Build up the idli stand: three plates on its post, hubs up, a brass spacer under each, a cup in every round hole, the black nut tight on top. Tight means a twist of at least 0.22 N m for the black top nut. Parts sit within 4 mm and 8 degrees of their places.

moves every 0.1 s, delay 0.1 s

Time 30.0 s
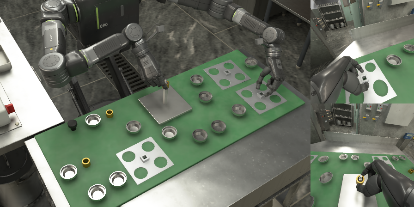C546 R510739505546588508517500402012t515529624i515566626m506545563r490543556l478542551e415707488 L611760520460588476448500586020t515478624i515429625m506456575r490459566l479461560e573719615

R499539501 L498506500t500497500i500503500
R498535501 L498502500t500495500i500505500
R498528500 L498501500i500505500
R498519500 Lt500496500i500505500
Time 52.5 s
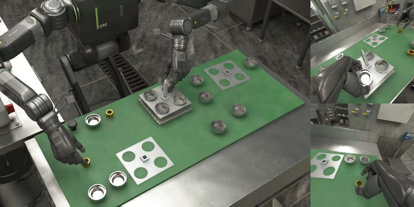C546 R441756433545588514530500404023t515520625i515573626m506543574r490540566l479540560e352709502 L514749519468594490470500595033t515487624i516422625m506456565r490458557l479459552e572715609

R501518501t500503500i500497500 L500512501t500493499i500507499
R500512502t500505500i500495500 L500508501t500498500i500502500m500501500
R500504502t500505500i500494500 L501504502t500501500i500499500m500501501l500500501
Rt500505500i500494500 Lt500501500
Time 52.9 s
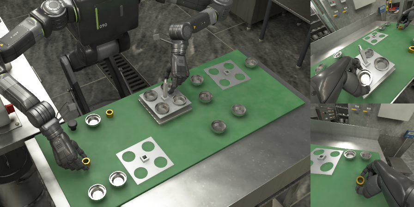C546 R441763433545588514530500404017t515525625i515569626m506543574r490540566l479540560e353711502 L514754519468594490470500595034t515488625i515422625m506456564r490458557l478459552e572717609

Rt500505500i500494500 Lt500502500i500498500
Rt500502500i500494500 L500499502t500502500i500498500
Rt500503499i500496499 L500498502t500505500i500493500m500500501r500501502l501500501
Rt500507498i501493498m500500498r500500498l500500498 L502494503t500505500i500491500m500501505r500500503l501502503
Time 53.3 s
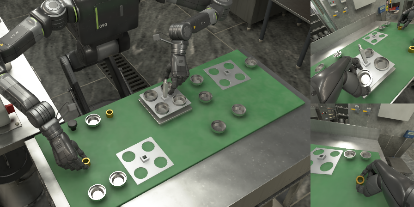C546 R441763433545588514529500404014t515526625i515566626m506543574r490540566l479540560e353711502 L514754519468594490470500595037t515490625i515420625m506456565r490458557l478459552e572717610

Rt500510497i501492497m500500497r500500497 L505488503m500500506r500501504l500501503e502490503
Rt500511498i501491498m500500497l501500497 L511479506t500501500i500498500m500500506
R501498502t501510498m500500497r500500497 L519472510500499501500t500497500i499503500m500500505r500502506l500501505
R502494503m500500497r500500497l501501498 L533475517500497502500t500491500i500509500m500500504
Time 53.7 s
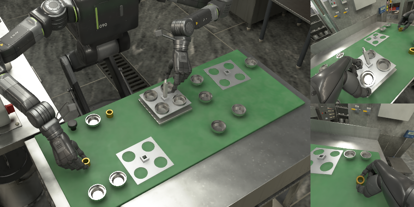C546 R441763433545588514529500404012t515527624i515565626m506543571r490540563l479540557e353711502 L518747521468594490470500595043t515493625i515413626m506456572r490459562l478460556e573713613

R505489506i501490497m500500497l501500498 L545483523499496503500t500489500i500512500
R512482513m500500497r500500497l500500498 L551492528499496503500t500490500i500511500
R519478521 L553498530498496503500t500491500i500505500
R528474530m500500497r500501497l500500498 L553503530498495504500t500499500i500505500
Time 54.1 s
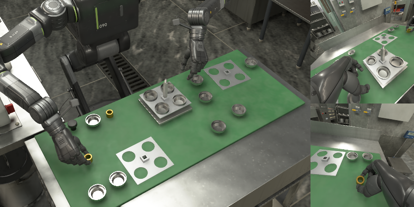C546 R445758438545588514530500404012t515527624i515565625m507544567r490540560l479540554e353710502 L537743531465593487464500593025t515481625i515425626m506456574r490460566l478461560e575710633

R533473535500499500500 L552506529498495504500t500498500
R538473539m500500497r500501498l500501498 L552508529499495503500
R538475540e513493491 L551510528499496503500t500493499i500507499m500500498r500499498l501499498
R539476541 L551512528499495503500t500498500i500502500m501500500r500500501l501500500
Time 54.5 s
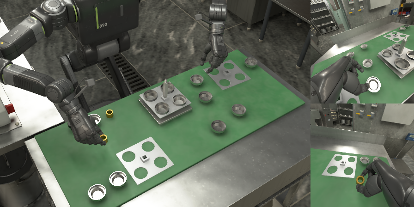C546 R457749450545588514530500405012t515527624i515565625m507544564r490541558l478540553e355708500 L556745541462591483459500591022t515480625i515428626m506456574r490460566l478461560e573709648

R539477541m500501499r500501499l500501499 L550513528498495503500i500499500m500500501r500500501
R540478542 L545514526498496502500m500500501l500500501
R539478542 L538513522499497502500
R539479541r500501499 L525511515
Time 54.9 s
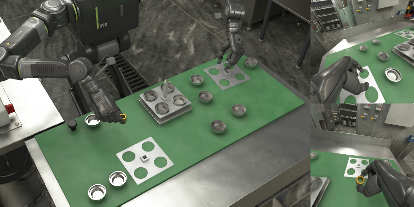C546 R473740467545588514530500405013t515527624i515565625m507545563r490542556l478542551e364706495 L575751551459589478453500588020t515478625i515428625m506456574r490460566l479461560e569707660

R539479541e541491485 L515508509
R539480541e545488487 L506504504
R539481542e548487489 L502501502
R539481542
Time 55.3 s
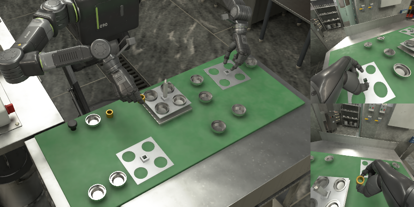C546 R490732483545588514530500405013t515527624i515565625m507545563r490543556l478542551e380703489 L581754554459588478453500588021t515478625i515428625m506456574r490460566l479461560e569707662

R538483542
R536483539
R531487533
R522492524
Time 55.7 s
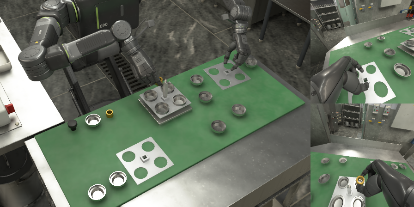C546 R505726500544588514530500405013t515527624i515565625m507545563r490543556l478542551e401698487 L581754554459588478452500588021t515478625i515428625m506456574r490460566l479461560e568707662

R512496515
R504499507
hold
R499499501
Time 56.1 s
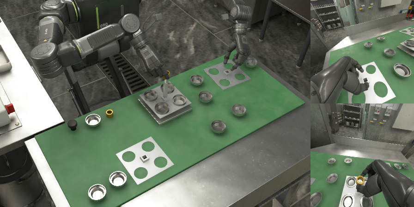C546 R510725505545588514530500405013t515527624i515565625m507545563r490543556l478542551e411696488 L581754554459588478452500588021t515478625i515428625m506456574r490460566l479461560e568707662

R499499501
hold
hold
hold
R497499499 L497498499
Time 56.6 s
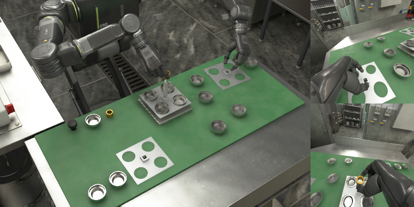C546 R510725505545588514530500405013t515527624i515565625m507545563r490543556l478542551e411696488 L581754554459588478453500588021t515478625i515428625m506456574r490460566l479461560e568707662

R496499499
R497499499
hold
hold
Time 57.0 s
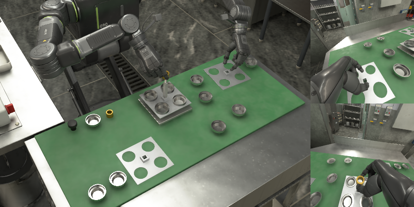C546 R510725505545588514530500405013t515527624i515565625m507545563r490543556l478542551e410696488 L581754554459588478452500588021t515478625i515428625m506456574r490460566l479461560e569707662

hold
R499504501 L498499500
R499509501
R499512501
R499511500
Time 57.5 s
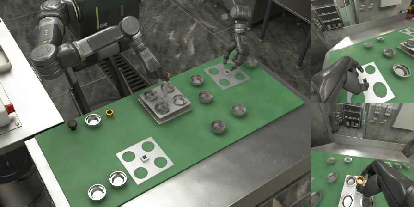C546 R510728505544588514530500405013t515527624i515565625m507545563r490543556l478542551e410697488 L581754554459588478452500588021t515478625i515428625m506456574r490460566l479461560e569707662

R498510500
R498508500
R499505500
R499504500
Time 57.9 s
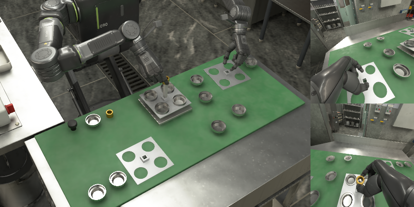C546 R510732505545588514530500405013t515527624i515565625m507545563r490543556l478542551e410700487 L581754554459588478453500588021t515478625i515428625m506456574r490460566l479461560e569707662

hold
hold
hold
R498504500t501511497i502489497 L499507501
R498511500t501513496i502487496 L499515501
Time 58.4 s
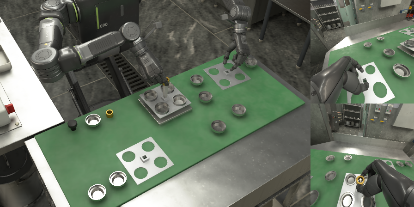C546 R510733505545588514530500405013t515527624i515565625m507545563r490543556l478542551e410701487 L581754554459588478453500588021t515478625i515428625m506456574r490460566l479461560e569707662

R499522500t501514496 L499519501
R499528501 L499517500499500500500
R498530501i502487496 L499512500
R498526500 L498507500t500496500i499503500
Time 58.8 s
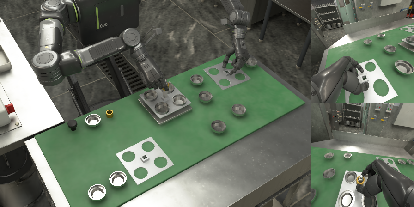C546 R510741505544588514530500405012t514528624i515565625m507545563r490543556l478542551e410705487 L581761554459588478453500588021t515478625i515428625m506456574r490460566l479461560e569708661

R499518500 L498502501t500494500i499505500
R499511500t502510498i502490498 Lt500494500i500505500
R499506500t501503499i501497499 L499500500t500494500i500506500
R499502500t500499500i500501500 Lt500494500i501506500
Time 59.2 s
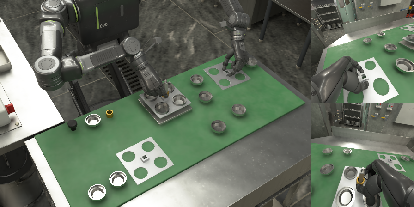C546 R510749505545588514530500405012t514527624i515565625m507545563r490543556l478542551e409710488 L581763554459588477453500588015t515474625i515432626m506457574r490460566l479461560e569709661

Rt500499500 L499500500i500501500
Rt500498500i500502500 Lt499498499i500503499
Rt500498500i500502500 Lt499494498i501508498m500500499r500500499l500500499
Rt500494500i500506500m500500502r500499501l500499501 Lt500489497i502514497m500500497r500500497l500500497
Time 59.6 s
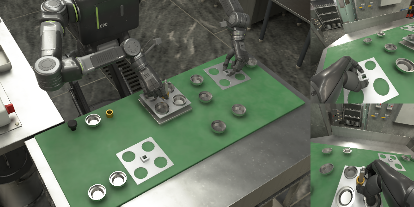C546 R510750505545588514530500405017t514525624i515568626m507545563r490543556l478542551e409711488 L581763554459588477452500588011t516471625i515434626m506456574r490460566l479461559e569709661

R496494500t500496500m500499506r500497503l500500503 Lt500486496i502516496
R493488498m500498507r500498506l501498505 Lm500500497r500500497
R487480493m500499507l501499503 Lm500500497r500500497l501499498
R482476486t501498500i500502500m499500505r500500503l501498504 Lm500500497l501499498
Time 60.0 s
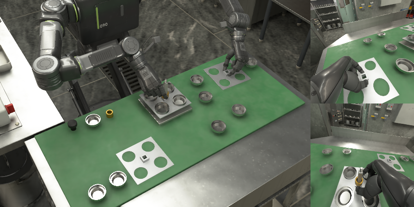C546 R508746504545588514530500405022t514521624i515573626m507543570r490540561l478540556e407708487 L581763554459588477452501588009t516470625i515435626m506456570r490460562l479460556e569709661

R478478473499500502500t501492500i500507500m499501504r500500502 L498495500m500500497r500500497l501499498
R475483460498500504500t501487500i500512500r500500502l501499503 L498489500m500500497r500500497l500500498
R474490451498500505500t500488500i500512500m500500501r500500502l500500502 L495478497t501489497i502512497m500500497l500500498
R474495448499500505500r500500502 L491468495t500493498i501508498m500500497r500499497l500500498
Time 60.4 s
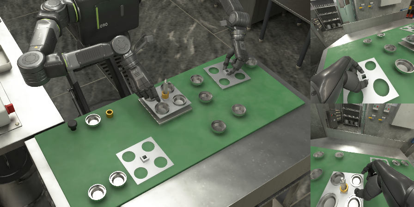C546 R499740489541590513530500405039t515510624i515584626m506544574r490540564l479539559e395704487 L580760554459588477452500588009t515470625i515435626m507456567r491460559l479460554e569708661

R475500446499500505500r500500502 L483459489500499500500r499499499l500499498e502493497
R476502446498500505500 L475456484t501492498i501509498m500499498r499499499e504493491
R477504446498500505500t500499500 L467458478500499500500t502490497i502510497r499499499
R478505446498501505500 L463464475500499500500t502488497i502512497
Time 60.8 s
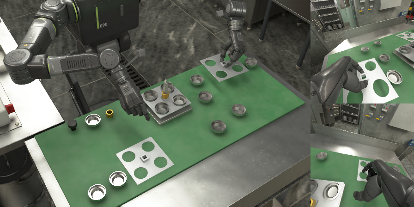C546 R489740467534593511531500405044t515507624i515587626m506543574r490540565l478539559e386703488 L571744548459588477451500587010t515471624i515435626m507455564r490459557l479459552e570706658

R478506446498501505500 L460467472500499500500t502487496i502513496m500500499r500499499
R478507446498500504500 L457469471500499500500t501486496i502514496r500499499
R479508446498500504500 L455474470500498500500
R479509447498500505500 L455477470r500499499l500499499
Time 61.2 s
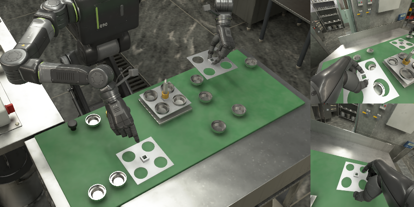C546 R482743448529595509531500405044t515506624i515587626m506543574r490540566l478539559e384703488 L557734538459588477450500587010t516470624i515436626m507455563r490458557l478459552e573706650

R480510447498501505500 L454480469
R481511449498501505500 L454482469500499500500e504494450
R482511452498500504500e514501498 L453484468e501492447
R484510460498500503500 L453486469499498500500e497493446
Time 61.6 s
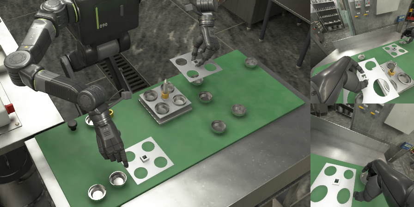C546 R474748426522597508530501405044t515506624i515587626m506543574r490540566l478539559e387704488 L539726525460588476448500586010t515470624i515436626m507455563r490457556l478458551e575706631

R489508472 L453489469499498500500e493494445
R494506484 L453492470e489493445
R497503493 L457496472500499500500
L464500476
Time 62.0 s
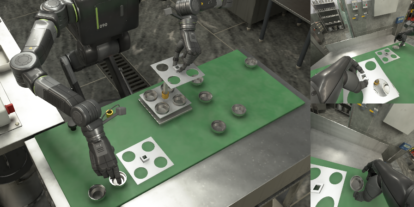C546 R470752416520598507530500405044t515506624i515587626m506543574r490540566l478539559e392705487 L520723512460588475447500585010t515470624i515436626m507455563r490457556l478458551e573703609

L475504484
R500498502499500500500 L487506492
L496504498
L499501501
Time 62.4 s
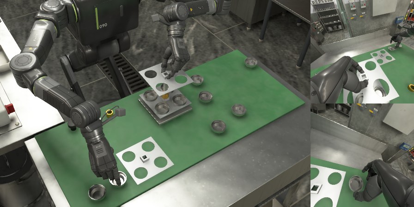C546 R469752415520598506530500405044t515506624i515587626m506543574r490540566l478539559e392705487 L511725505461588475446500584010t515470624i515436626m507455563r490457556l478458551e569703596

hold
hold
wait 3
R502498502 L501498502t502487497
R502498503 L502498502
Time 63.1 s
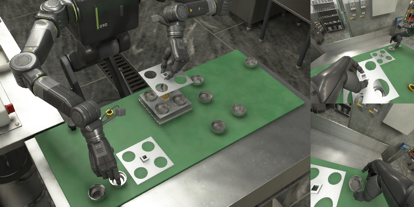C546 R470752415520598506530500405044t515506624i515587626m506543574r490540566l478539559e392705487 L511725505460588475446500584010t515470624i515436626m507455563r490457556l478458551e569703596

hold
hold
R500498501
hold
L500501502
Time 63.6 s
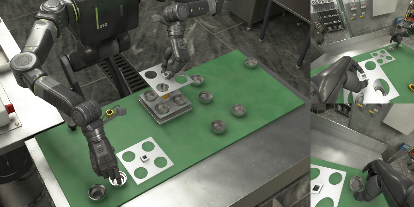C546 R470752416520598506530500405044t515506624i515587626m506543574r490540566l478539559e392705487 L512725506460588475446500584010t516470625i515436626m507455563r490457556l478458551e569703596

L499505502500499500500
L499510501
L499512501
L500512501
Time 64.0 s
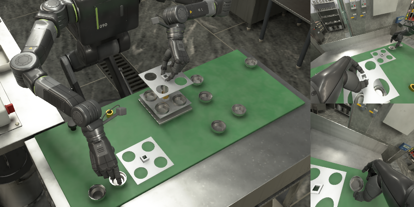C546 R470752416520598506530500405044t515506624i515587626m506543574r490540566l478539559e392705487 L511728506461588474446500584010t516470625i515436626m507455563r490457556l478458551e569704596

L501509501
L500506501
L500505502
L500503502
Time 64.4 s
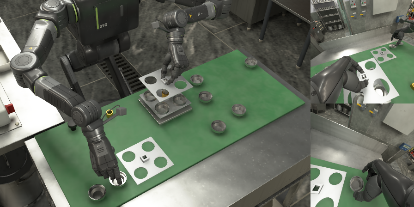C546 R470752416520598506530500405044t515506624i515587626m506543574r490540566l478539559e392705487 L511732505461588474446500584010t516470625i515436626m507455563r490457556l478458551e569707597

hold
L500499501
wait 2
R500509501 L500505501
R500519501 L500512501t502488497i502512497
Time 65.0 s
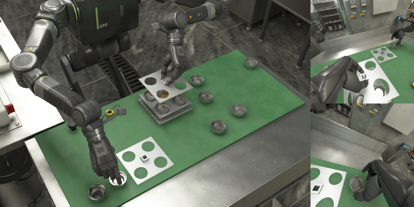C546 R470752416520598506530500405044t515506624i515587626m506543574r490540566l478539559e392706487 L511733506461588474446500584010t516470625i515436626m507455563r490457556l478458551e569708597

R500523501 L500521502t502489497i502511497e500509503
R500518501t500503500i500498500 L500524502t501490497i501510497e500510503
R500511502t500505500i500496500 L499520502
R500505502t500505500 L499514502t501493498i501507498
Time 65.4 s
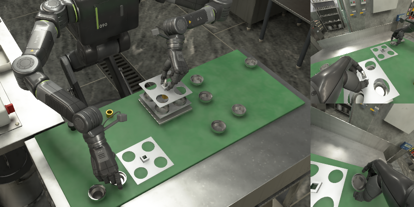C546 R470760416520598506530500405044t515507624i515587626m506543574r490540566l478539559e392709487 L511740505461588474446500584010t517470625i515435626m507455563r490457556l478458551e569711598

R500499501t500505500i500496500 L500506501t501498500i501503500
Rt500504500i500496500 L500503501t500501500i501500500
Rt500504500i500496500 Lt500501500i500499500
Rt500504500i500495500 Lt500502500i500498500
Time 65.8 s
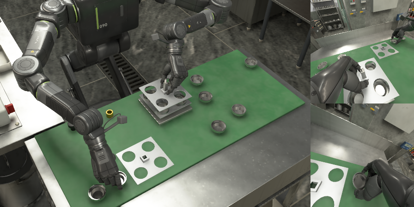C546 R470761416520598506530500405035t515513624i515581626m506543574r490540566l478539559e392709487 L511745506461588474446500584012t516472625i516434626m507455563r490457556l478458551e569713598

Rt500501500i500498500 Lt501502500i500498500
Rt500504500i500495500m500500499r500500499l501500499 L500499502t500506500i500494500m500500502r500501501l500501501
Rt501506499i501493499m500500497r500500497l501500497 L502494503t500507500i500493500m500501506r500503503l501503503
R500498501t501508499i501492499 L506488504t499504500i500493499r500502506l501503506
R501494503m500500497r500500497 L513479504500500499500t499501500i500498500m500500506r500501504l500501504
